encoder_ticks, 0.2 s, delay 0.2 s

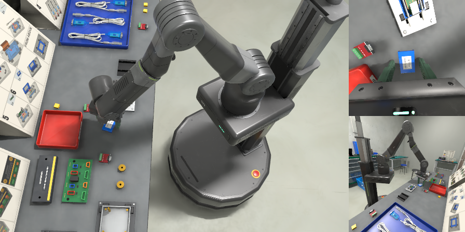R joints 12 49 90 0 41 -53, 529 -165 24, 0 0 -100, -66 76 0, 58. Torso joints 452. Base. Camera 691 396 1162, -30 -36 -88, -85 52 7
2182,2605,3070,2046,2516,1449,58,452,0,0,2048

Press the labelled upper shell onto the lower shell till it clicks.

2182,2611,3071,2046,2510,1449,18,452,0,0,2048
